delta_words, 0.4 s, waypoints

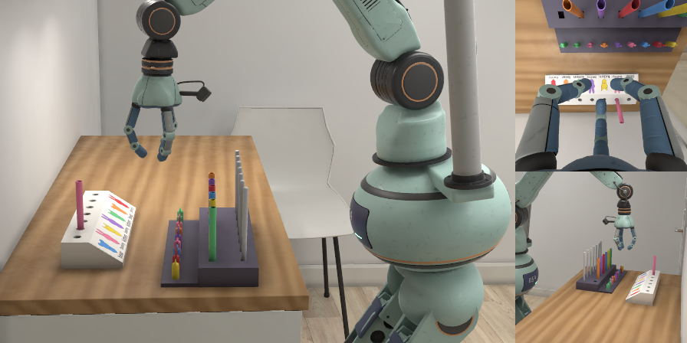R -190 367 1528, -3 100 0, -45 -1 -89, 33, tips 0 -25 146, 21 12 147, -21 12 147. Base. Camera 558, 0 26 97, 100 -2 0

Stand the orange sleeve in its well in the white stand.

R right 96 down 3 away 46 ccw 1 tipright 1 open 1t500499500i500500500m500500500
